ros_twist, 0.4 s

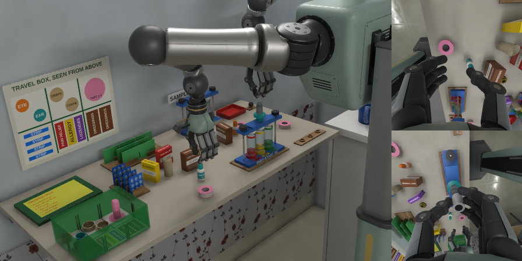R 389 -3 1157, -11 1 -99, -99 2 11, 17, tips 0 -16 146, 23 11 145, 0 19 147, -23 10 145. L 389 281 1033, 0 0 -100, 99 -10 0, 39, tips 0 28 145, 23 -27 146, 0 -28 146, -23 -27 147. Base. Camera -643 1193 1759, 68 -59 -42, -68 -73 -6

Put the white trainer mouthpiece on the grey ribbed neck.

right_twist: {linear: {x: 0.011, y: -0.001, z: -0.017}, angular: {x: 0.00, y: 0.04, z: 0.00}}
right_gripper: {position: 0.002}
right_thumb: {thumb_x: 0.000, thumb_y: 0.000, thumb_z: 0.000}
right_index: {index_x: 0.000, index_y: 0.000, index_z: 0.000}
right_middle: {middle_x: 0.000, middle_y: -0.002, middle_z: -0.001}
right_ring: {ring_x: 0.000, ring_y: 0.000, ring_z: 0.000}
left_twist: {linear: {x: 0.000, y: 0.000, z: 0.000}, angular: {x: 0.00, y: 0.00, z: 0.00}}
left_gripper: {position: 0.038}
left_thumb: {thumb_x: 0.000, thumb_y: 0.000, thumb_z: 0.000}
left_index: {index_x: 0.000, index_y: 0.000, index_z: 0.000}
left_middle: {middle_x: 0.000, middle_y: 0.000, middle_z: 0.000}
left_ring: {ring_x: 0.000, ring_y: 0.000, ring_z: 0.000}
cmd_vel: {linear: {x: 0.000, y: 0.000}, angular: {z: 0.000}}
